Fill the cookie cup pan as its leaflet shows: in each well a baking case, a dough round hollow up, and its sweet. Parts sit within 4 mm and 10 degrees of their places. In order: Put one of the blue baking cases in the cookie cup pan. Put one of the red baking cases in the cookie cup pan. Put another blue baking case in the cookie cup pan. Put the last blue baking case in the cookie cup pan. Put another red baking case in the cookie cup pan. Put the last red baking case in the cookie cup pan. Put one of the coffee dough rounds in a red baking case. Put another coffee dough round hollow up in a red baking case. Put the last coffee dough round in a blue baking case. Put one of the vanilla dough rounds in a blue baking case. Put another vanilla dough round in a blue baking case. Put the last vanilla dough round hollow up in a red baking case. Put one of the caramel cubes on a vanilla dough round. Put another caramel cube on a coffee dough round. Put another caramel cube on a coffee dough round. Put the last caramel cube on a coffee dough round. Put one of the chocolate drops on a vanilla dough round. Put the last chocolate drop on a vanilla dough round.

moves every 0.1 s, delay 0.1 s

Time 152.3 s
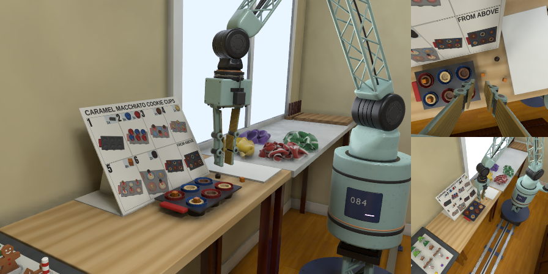C512 R522572518498600498582503558029e597399553

R528506528502507498500
R522508522502505498500
R514510514502503498500
R507511508
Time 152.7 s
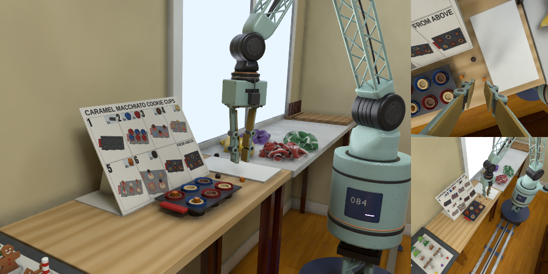C512 R533575529499600499587502549029e600396558

hold
R501502501501501499500
hold
hold
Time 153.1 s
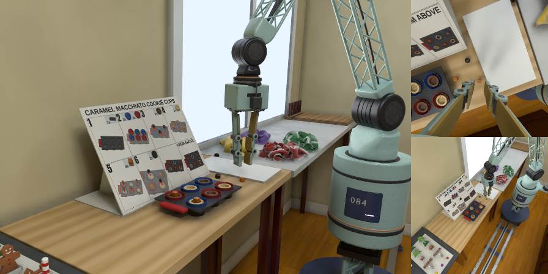C512 R534577530500600500588500548029e599397557

R500510499
R500520499
R499525500
R500521500
